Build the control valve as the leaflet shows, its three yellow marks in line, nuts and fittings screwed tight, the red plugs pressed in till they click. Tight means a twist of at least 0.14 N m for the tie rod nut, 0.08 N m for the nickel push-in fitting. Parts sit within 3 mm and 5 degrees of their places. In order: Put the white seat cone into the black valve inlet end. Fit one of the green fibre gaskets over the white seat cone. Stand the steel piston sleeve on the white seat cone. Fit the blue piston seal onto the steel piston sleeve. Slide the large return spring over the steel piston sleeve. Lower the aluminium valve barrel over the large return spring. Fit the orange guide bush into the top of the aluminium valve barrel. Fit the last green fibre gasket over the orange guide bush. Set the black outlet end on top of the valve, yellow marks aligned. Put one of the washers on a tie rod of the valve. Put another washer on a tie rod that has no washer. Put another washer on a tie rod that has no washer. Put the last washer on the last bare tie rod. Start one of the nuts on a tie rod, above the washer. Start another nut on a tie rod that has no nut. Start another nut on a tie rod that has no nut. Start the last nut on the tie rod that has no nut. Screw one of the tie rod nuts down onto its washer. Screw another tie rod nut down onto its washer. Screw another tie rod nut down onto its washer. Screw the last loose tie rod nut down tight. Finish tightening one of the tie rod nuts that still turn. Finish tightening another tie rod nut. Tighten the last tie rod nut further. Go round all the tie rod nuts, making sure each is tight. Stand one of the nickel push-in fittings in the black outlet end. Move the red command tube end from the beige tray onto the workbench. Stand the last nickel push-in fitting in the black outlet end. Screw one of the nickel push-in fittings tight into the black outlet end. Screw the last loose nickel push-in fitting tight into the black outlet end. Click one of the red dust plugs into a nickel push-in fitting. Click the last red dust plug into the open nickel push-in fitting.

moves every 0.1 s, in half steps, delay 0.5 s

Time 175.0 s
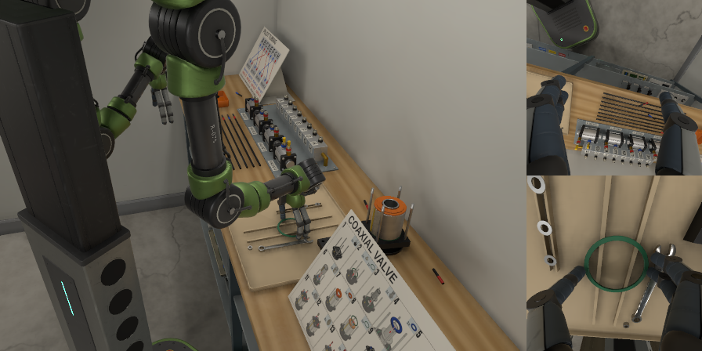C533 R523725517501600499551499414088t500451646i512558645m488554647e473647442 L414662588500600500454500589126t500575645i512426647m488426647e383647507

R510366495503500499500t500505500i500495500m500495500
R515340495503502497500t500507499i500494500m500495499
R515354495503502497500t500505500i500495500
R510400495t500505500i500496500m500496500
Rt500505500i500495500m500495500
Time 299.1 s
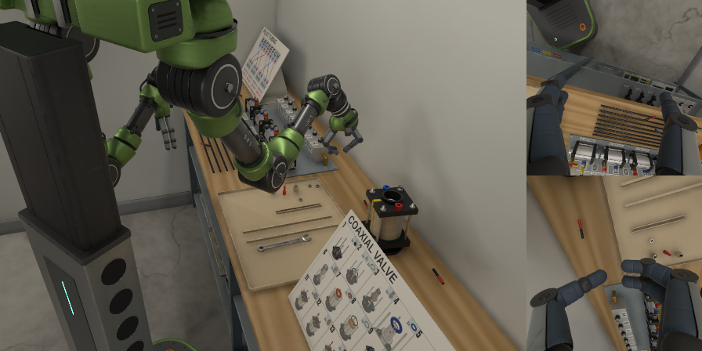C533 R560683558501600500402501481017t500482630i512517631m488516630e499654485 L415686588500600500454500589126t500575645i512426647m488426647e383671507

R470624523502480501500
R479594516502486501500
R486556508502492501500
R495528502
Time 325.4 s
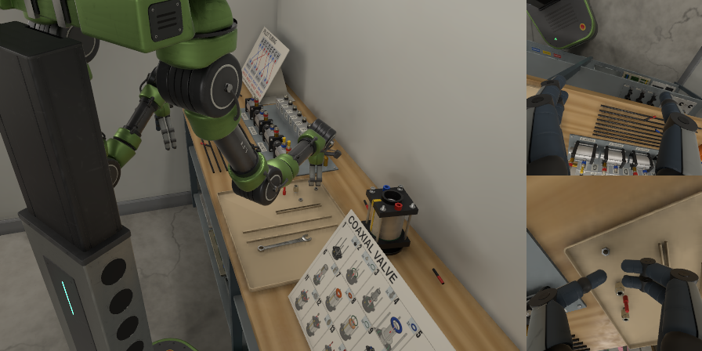C533 R544718567500600500501500400018t500482629i512517631m488517631e497658478 L414686588500600500454500589126t500575645i512426647m488426647e383671507

R499514497
R499506497
hold
hold
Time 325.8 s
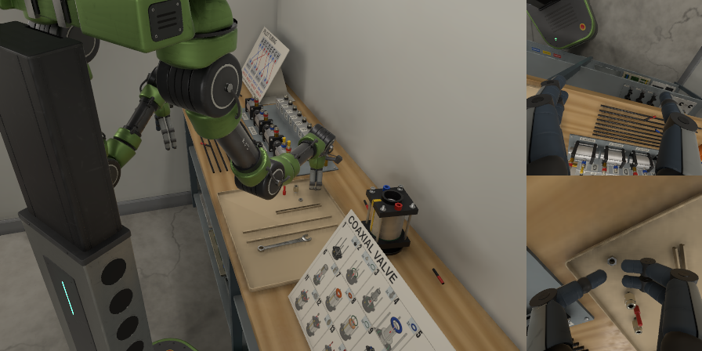C533 R546725570499600500493500400018t500482629i512517631m488517631e498656481 L415686588500600500454500589126t500575645i512426647m488426647e383671507

hold
hold
hold
Rt500505500i500495500m500495500
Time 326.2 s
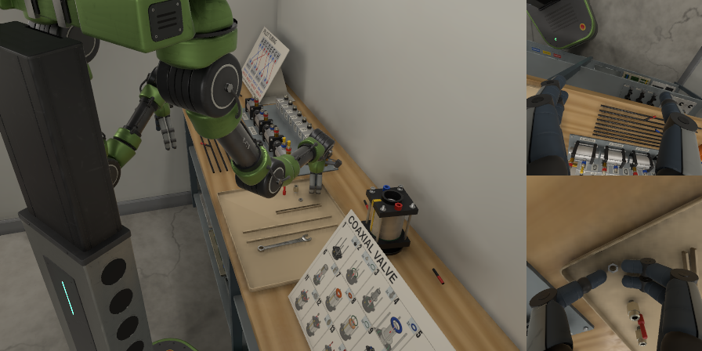C533 R547729571500600500492500400018t500482629i512517631m488517631e498656482 L415686588500600500454500589126t500575645i512426647m488426647e383671507

hold
Rt500505500i500495500m500495500
Rt500505500i500495500m500495500
Rt500505500i500495500m500495500
Rt500505500i500495500m500495500
Rt500499500i500499499m500495500
Rt500501499i500498498m500499499
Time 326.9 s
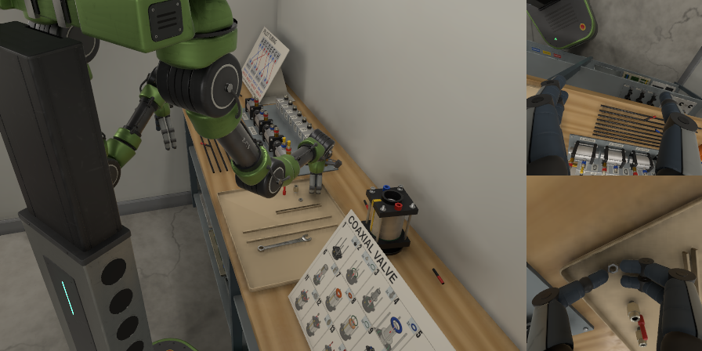C533 R547729571500600500492500400012t500485629i512514631m488514631e498656482 L415686588500600500454500589126t500575645i512426647m488426647e383671507

Rt500503497i500496497m500499498
Rt500504497
Rt500504498i500495498
R499496497
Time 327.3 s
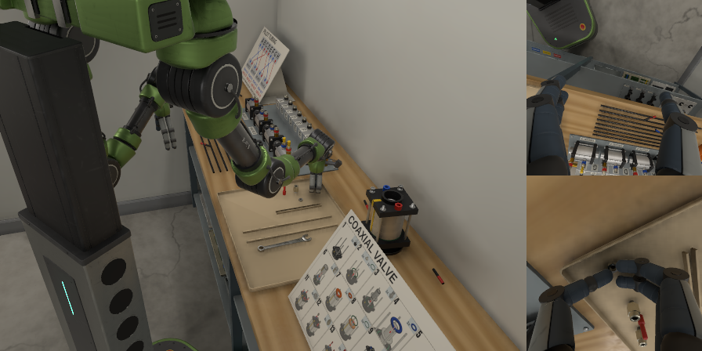C533 R547729571500600500492500400003t500490630i512511632m488508631e498656482 L414686588500600500454500589126t500575645i512426647m488426647e383671507

R499490497
R499482497
R499472497
R499466497
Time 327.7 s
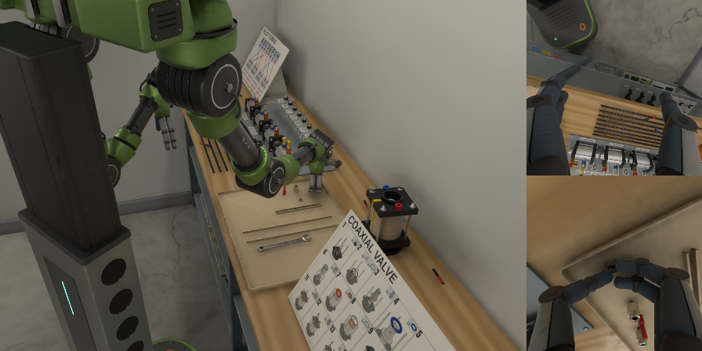C533 R547729571500600500492500400002t500490629i512511631m488506630e498656482 L414686588500600500454500589126t500575645i512426647m488426647e383671507

R500464500
R500468500
R500476500
hold
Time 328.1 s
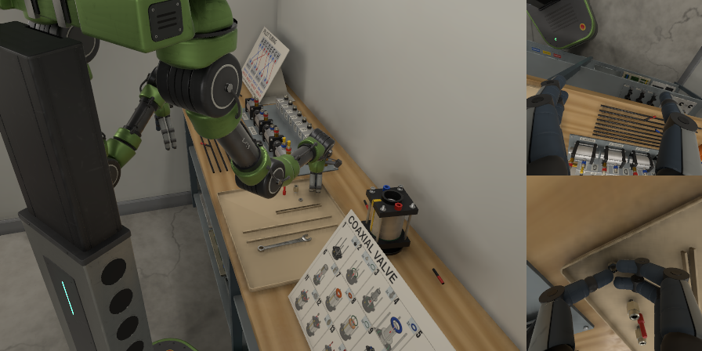C533 R547728571500600500492500400001t500490629i512511632m488506629e498656482 L415686588500600500454500589126t500575645i512426647m488426647e383671507

R499492497
hold
hold
hold
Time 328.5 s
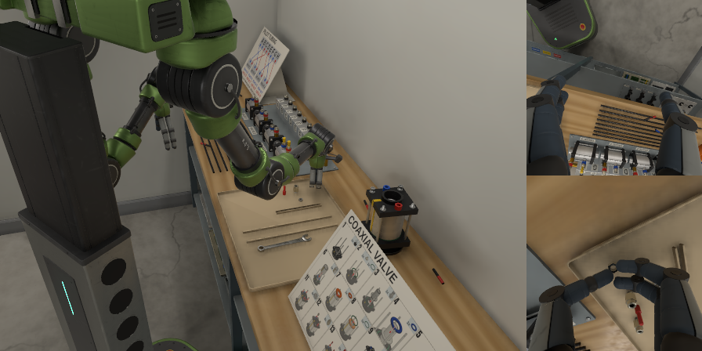C533 R547724570500600500492500400001t500490629i512511632m488506629e498657481 L414686588500600500454500589126t500575645i512426647m488426647e383671507

R501490481
R502482460500498500500t500503499i500494496
R509466422500494500500
R515452390500492500500
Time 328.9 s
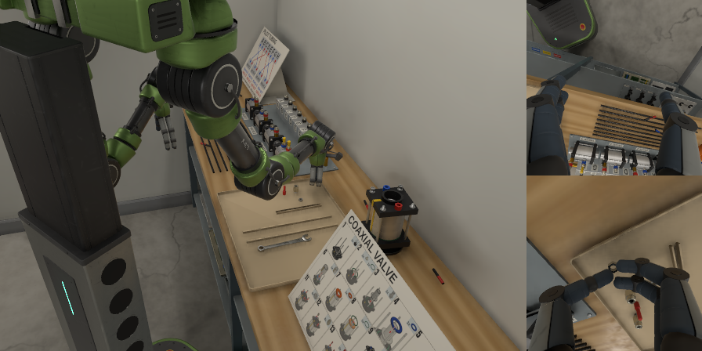C533 R547722571500600500492500400001t500490629i512511632m488506629e498657481 L415686588500600500454500589126t500575645i512426647m488426647e383671507

R524438366500490500500
R531430354500490500500
R537428347500488500500
R542426347497488501500
R549426350497488501500
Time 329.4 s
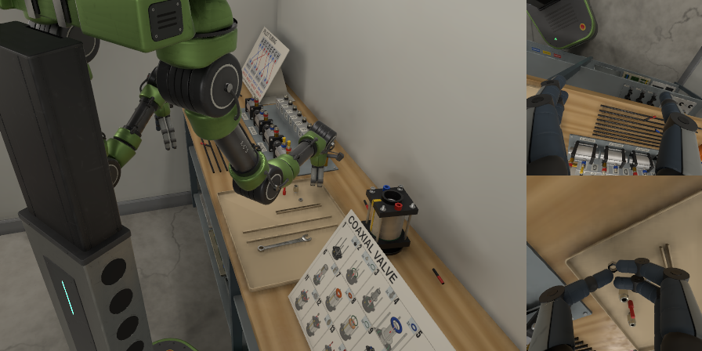C533 R547719566500600500493500400001t500490629i512511631m488506629e496659477 L415686588500600500454500589126t500575645i512426647m488426647e383671507

R557426352497488501500
R565426358497488501500
R575426361498488499500
R580426363498488499500
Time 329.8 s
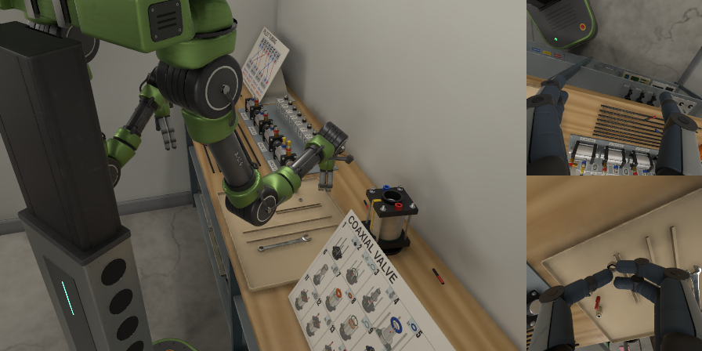C533 R552710545501600501498501400001t500490630i512510631m488506629e493665464 L414686588500600500454500589126t500575645i512426647m488426647e383671507

R586426365498488499500
R588430372497490501500
R585440384497490501500
R569460410
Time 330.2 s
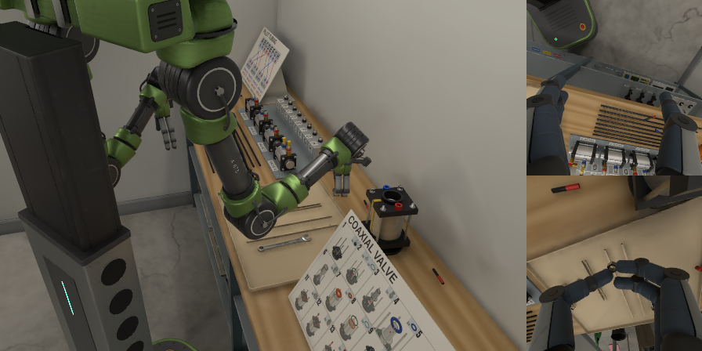C533 R560699523500600501504501400001t500490630i512510631m488506629e493667456 L415686588500600500454500589126t500575645i512426647m488426647e383671507

R549482437498494499500t500504497i500496498
R528498464
R513506483
R503506492
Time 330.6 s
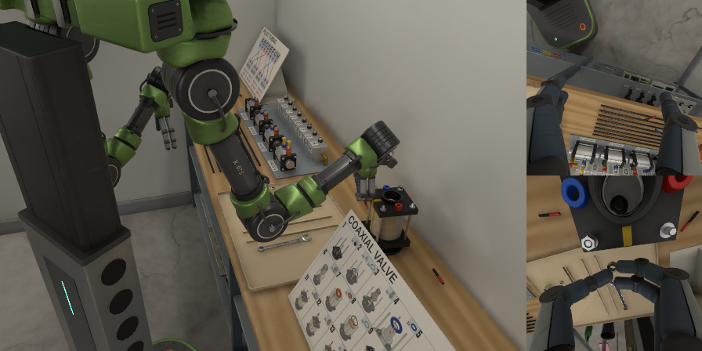C533 R573688502501600501511501401001t500490630i512510631m488506629e501665453 L415686588500600500454500589126t500575645i512426647m488426647e383671507

hold
hold
hold
hold
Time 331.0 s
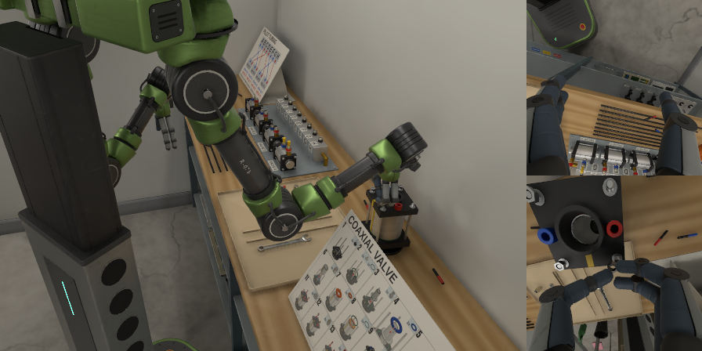C533 R582683491500600500514500401001t500490629i512511631m488506629e508662451 L415686588500600500454500589126t500575645i512426647m488426647e383671507

hold
hold
hold
hold
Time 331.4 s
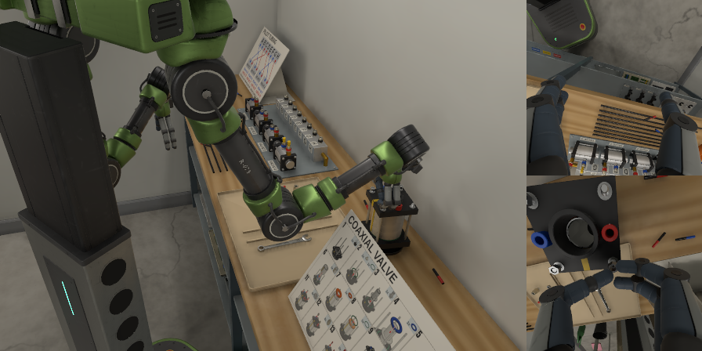C533 R583684490501600500514500401001t500490629i512511631m488506629e508662450 L415686588500600500454500589126t500575645i512426647m488426647e383671507

hold
hold
hold
hold
hold
R496498500
hold
hold
hold
hold
R498500499
R498500499502500501500
R496502499
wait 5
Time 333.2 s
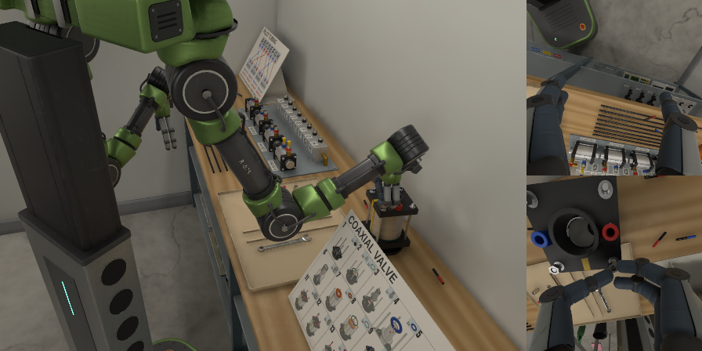C533 R582685490501600500514500401001t500490629i512511631m488506629e508662450 L415686588500600500454500589126t500575645i512426647m488426647e383671507

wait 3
R498500499
R498502499
R498504499
R498506499
R498506499
R498508499
R498508499
hold
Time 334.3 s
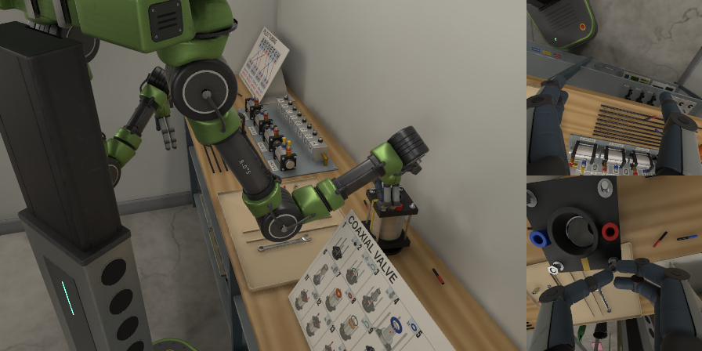C533 R582685490500600500514500401001t500490629i512511631m488506629e508662450 L415686588500600500454500589126t500575645i512426647m488426647e383671507

hold
hold
hold
hold
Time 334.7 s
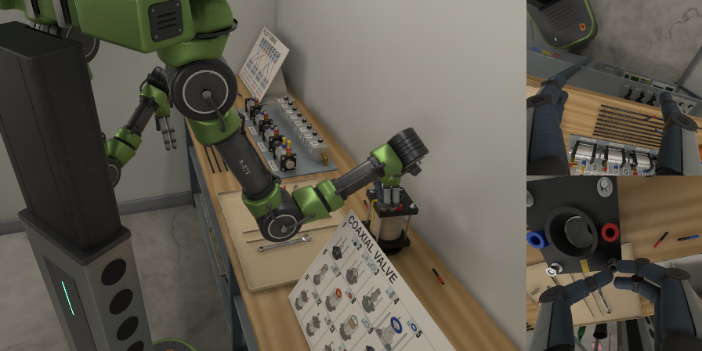C533 R582686490500600500514500401001t500490629i512511631m488506629e508663450 L415686588500600500454500589126t500575645i512426647m488426647e383671507

R497500501500524500500
R497500501500550500500
R497500503500584500500
R496500505500606500500
R498500506500616500500
R498500506501612498500
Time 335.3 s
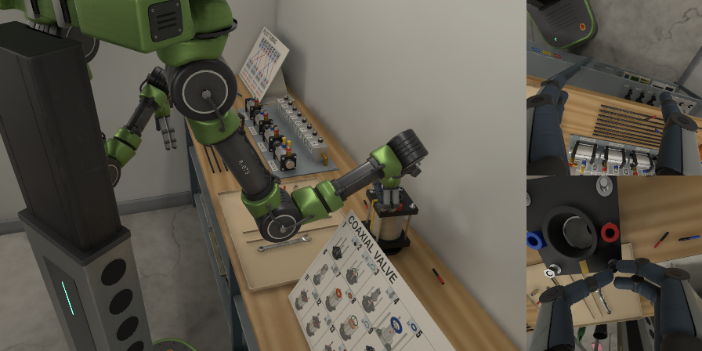C533 R582687490500600500514500401001t500491629i512511631m488506629e507663450 L415686588500600500454500589126t500575645i512426647m488426647e383671507

R499498504501584498500
hold
hold
Rt500503499i500494497
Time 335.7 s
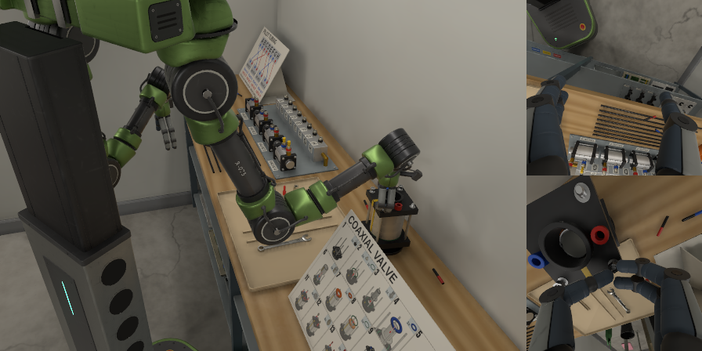C533 R582687491500600500480500402001t500491628i512511631m488506629e503665449 L415686588500600500454500589126t500575645i512426647m488426647e383671507

hold
hold
Rt500502499i500495498
R498496499t500501500i500498499
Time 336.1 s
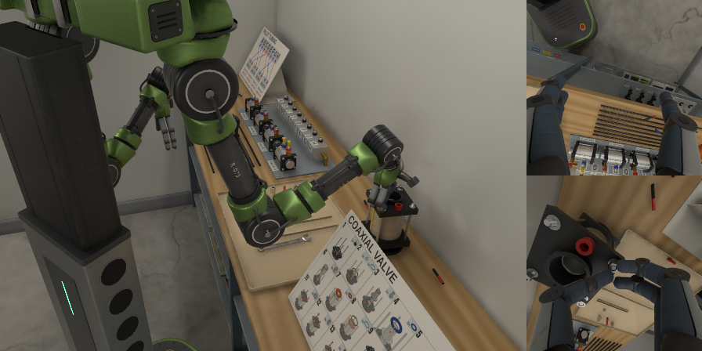C533 R582687491500600500436500423001t500490628i512511631m488506629e497666450 L415686588500600500454500589126t500575645i512426647m488426647e383671507

R498494499t500499500i500501500m500501500
R496488499500498500500t500498500i500503500m500502500
R491482501500490500500t500496500i500504500m500504500
R484480503500476500500t500493500i500506500m500509501
R469486508501454498500t500494500i500504499m500509501
R455496511501432496500m500507501
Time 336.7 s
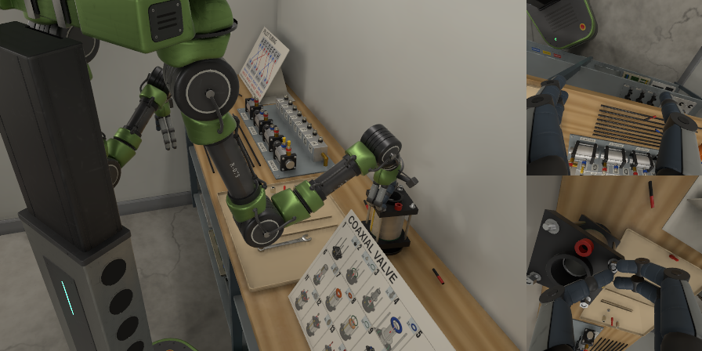C533 R582687491500600500433500425001t500490629i512511631m488506629e497666450 L415686588500600500454500589126t500575645i512426647m488426647e383671507

R444508513503414492500
R438514513504404484500
R436520517505398474500t500499500
R435522519508396467500
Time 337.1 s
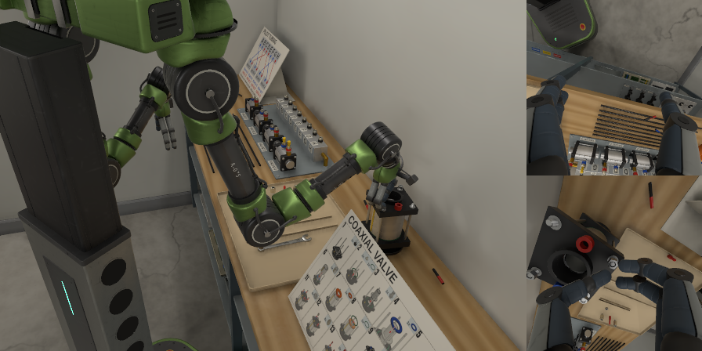C533 R582685492500600500437500423009t500487629i512515631m488510629e497666450 L415686588500600500454500589126t500575645i512426647m488426647e383671507

R439524522509394459500
R442522525507394453500
R445522527504396448500
R447522529500398447500
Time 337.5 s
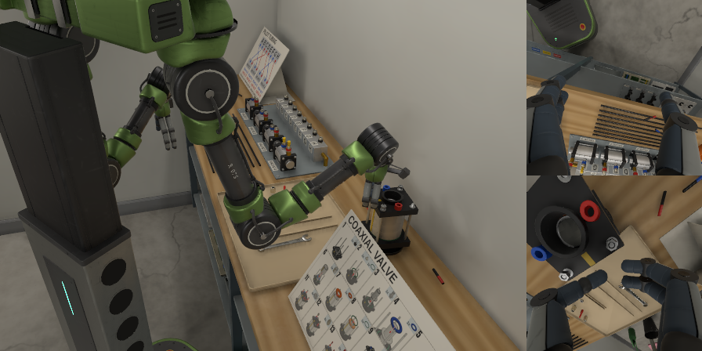C533 R574686494504600501472502404017t500483629i512517631m488516630e494667448 L415686588500600500454500589126t500575645i512426647m488426647e383671507

R447524529494398447500
R447524529490400447500
R447524529486402446500
R447524527482406444500
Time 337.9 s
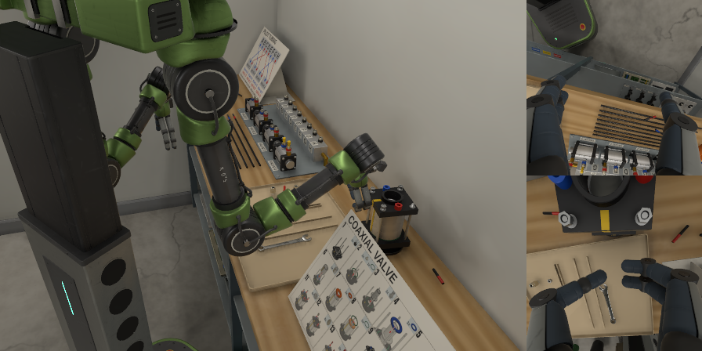C533 R566689497521597511528505404018t500482629i512517631m488517630e485670445 L415686588500600500454500589126t500575645i512426647m488426647e383671507

R447524527480408444500
R447524527476410444500
R449524528471410447500
R451524529467412450500
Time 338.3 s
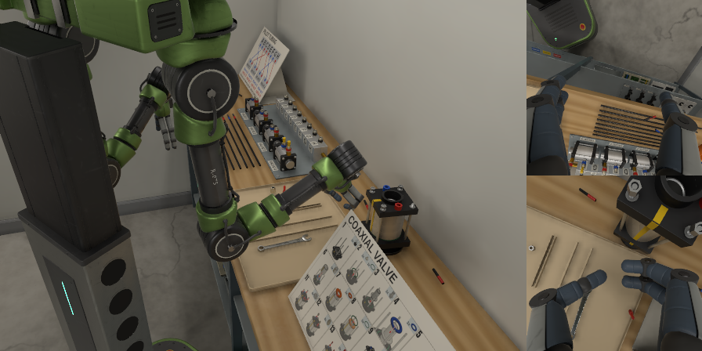C533 R558693502538589525573488432018t500482629i512517631m488517630e476671442 L415686588500600500454500589126t500575645i512426647m488426647e383671507

R454524532462412452500
R459524536460414453500
R467522543457416454500
R474522548456416456500
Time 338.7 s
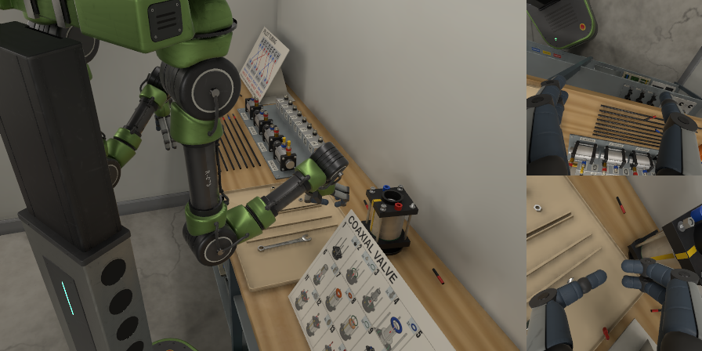C533 R551696506547580537588462470018t500482629i512517631m488517630e469671438 L415686588500600500454500589126t500575645i512426647m488426647e383671507

R479522552456416458500
R481522553453416461500
R481522553450414462500
R481520553447414465500
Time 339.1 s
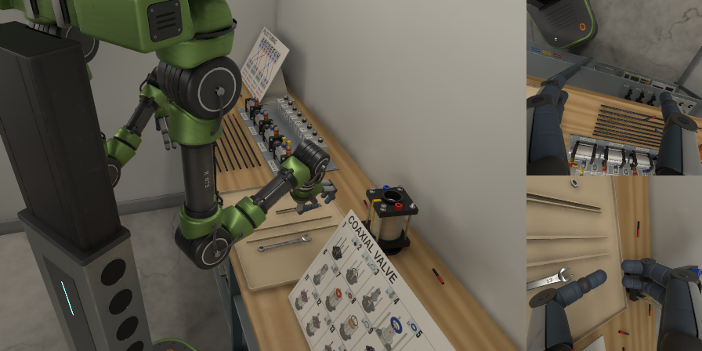C533 R544700512548574547573437525018t500482629i512517631m488517630e466671436 L415686588500600500454500589126t500575645i512426647m488426647e383671507

R482520553448412468500
R482520555446410472500
R482520555444408477500
R482520555440406482500
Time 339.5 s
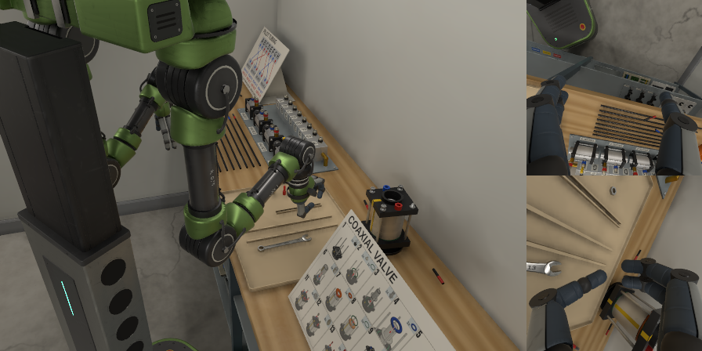C533 R540704520543575550537435566018t500482629i512517631m488517630e469671438 L415686588500600500454500589126t500575645i512426647m488426647e383671507

R482520555441404487500
R482520553441404491500
R486518548448414498500
R492514540455428500500
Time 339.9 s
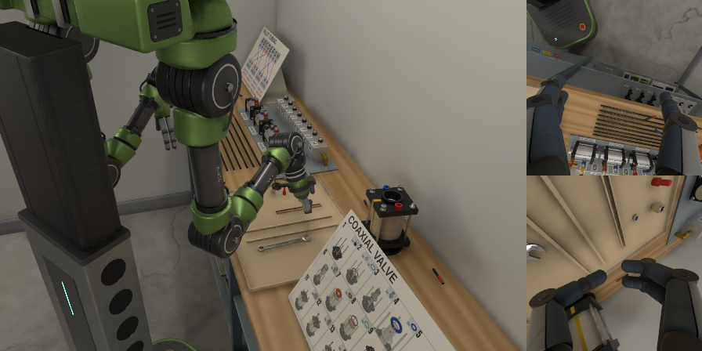C533 R537708528535582546489454588018t500482629i512517631m488517630e473671444 L415686588500600500454500589126t500575645i512426647m488426647e383671507

R494510534462440505500
R496510533466442506500
R497512542467432509500
R498516552467418509500
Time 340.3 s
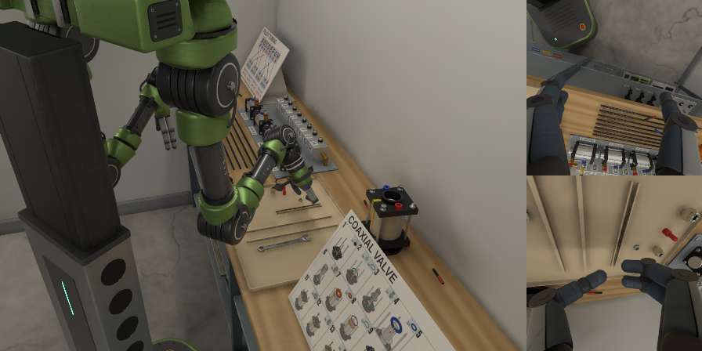C533 R534711537521592533442484580018t500482629i512517631m488517630e477669454 L415686588500600500454500589126t500575645i512426647m488426647e383671507

R497518559471408509500
R499518559479406505500
R499516549488422504500
R500510534493440502500
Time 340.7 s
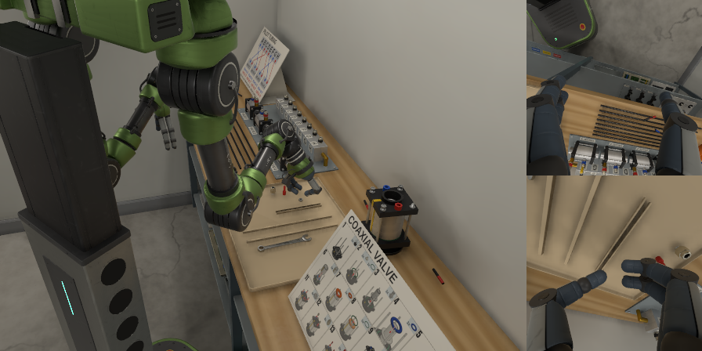C533 R533714543510598517417499556018t500482629i512517631m488517630e480667463 L414686588500600500454500589126t500575645i512426647m488426647e383671507

R499506519498464499500
hold
hold
R500500500502498501500
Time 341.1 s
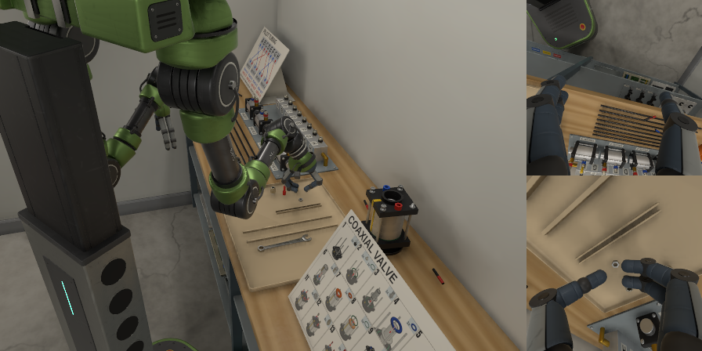C533 R532717551501600503401500514018t500482629i512517631m488517630e483664471 L415686588500600500454500589126t500575645i512426647m488426647e383671507

hold
hold
hold
R499498497
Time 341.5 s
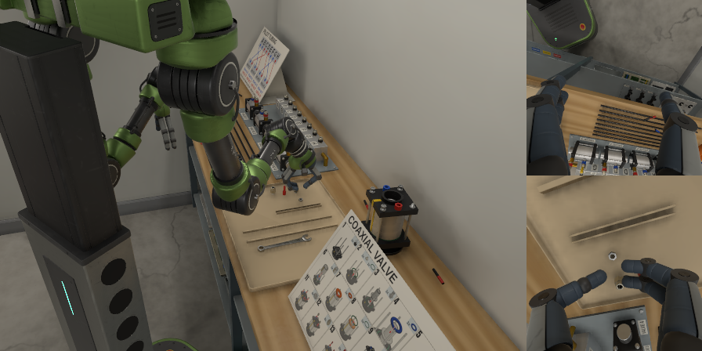C533 R532718555500600500401500488018t500482629i512517631m488517630e483664473 L414686588500600500454500589126t500575645i512426647m488426647e383671507

hold
R499502497500498500500
R499510497
R500522496500496500500
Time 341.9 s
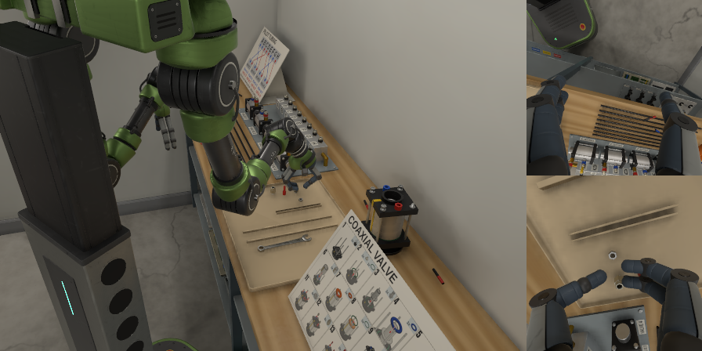C533 R533718556500600500401500487018t500482629i512517631m488517630e483664473 L414686588500600500454500589126t500575645i512426647m488426647e383671507

R500536496500494500500
R500544496500494500500
R499546497
R499540497
R499528497500498500500
R501516498
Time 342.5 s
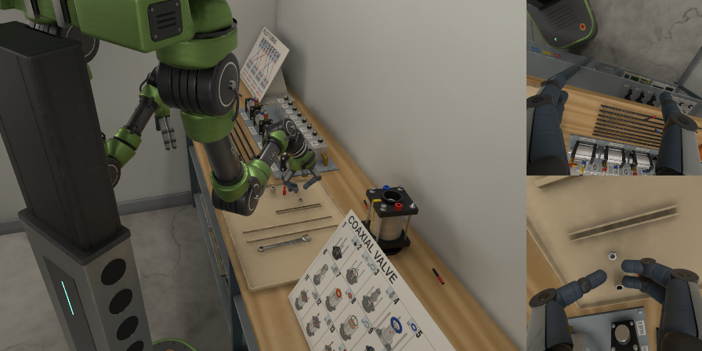C533 R532719556500600500401500486018t500482629i512517631m488517630e483664472 L414686588500600500454500589126t500575645i512426647m488426647e383671507

hold
hold
R499500497
hold
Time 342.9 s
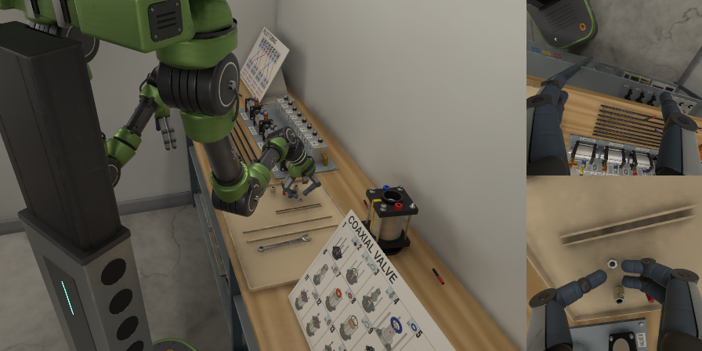C533 R532726555500600500401500483018t500482629i512517631m488517630e483664472 L414686588500600500454500589126t500575645i512426647m488426647e383671507

hold
hold
hold
hold
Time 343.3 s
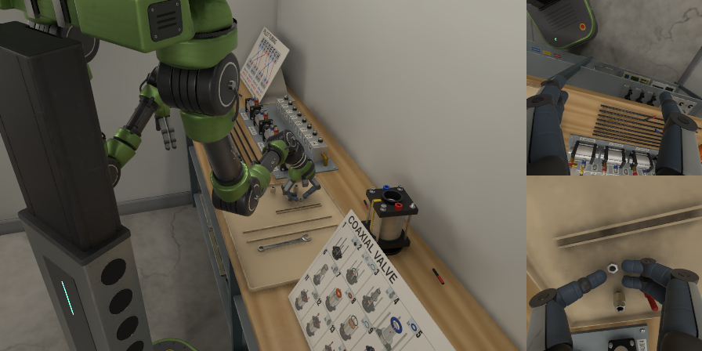C533 R533729555500600500401500483018t500482629i512517631m488517630e484664472 L414686588500600500454500589126t500575645i512426647m488426647e383671507

hold
R501498498
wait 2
R501500498t500504500i500495500m500496500
hold
Rt500504500i500495500m500496500
Rt500504500i500495500m500496500
Rt500504500i500495500m500496500
Rt500504500i500495500m500496500
Rt500504500i500495500m500496500
Rt500504500i500500499m500496500
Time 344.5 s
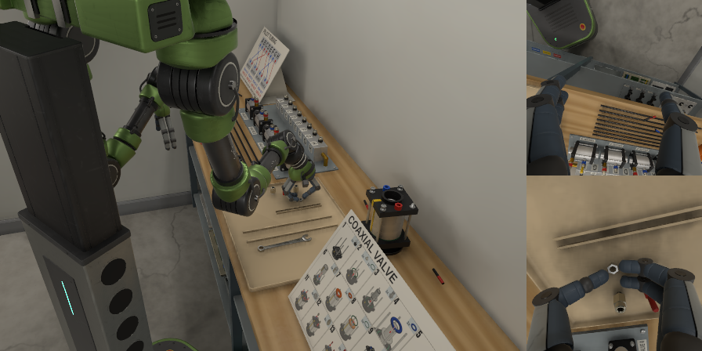C533 R533729555500600500402500483013t500484629i512514631m488514630e484664472 L414686588500600500454500589126t500575645i512426647m488426647e383671507

Rt500499500i500500499m500496500
R499500497t500501499i500497498m500501500
Rt500502498i500494497m500500499
Rt500504498m500500499
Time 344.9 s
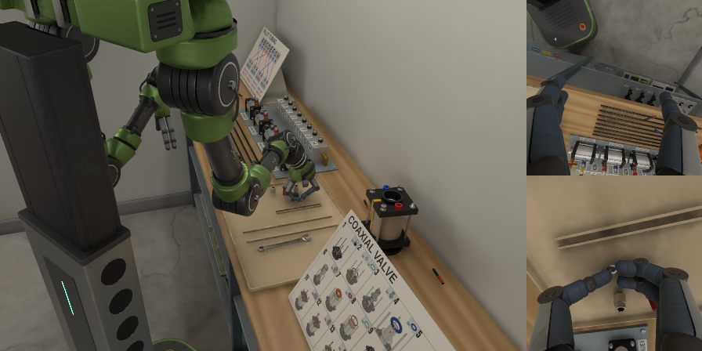C533 R533729555500600500401500483004t500489629i512510631m488510630e484664472 L414686588500600500454500589126t500575645i512426647m488426647e383671507

hold
R501496498
R501490498
R499482497
